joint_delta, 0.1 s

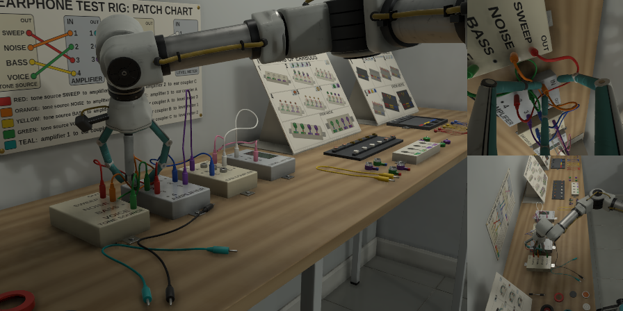R joints 97 36 -100 86 69 -83 99, 766 -269 39, 27 -27 -93, 65 -66 38, 38, tips 0 -14 185, 31 18 193, -23 13 191. Torso joints 257. Base. Camera 67 282 318, 62 -75 -25, -77 -64 0

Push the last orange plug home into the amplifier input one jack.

R498497499495504499497570t500452515i520511507m465521510 T499 B500500500
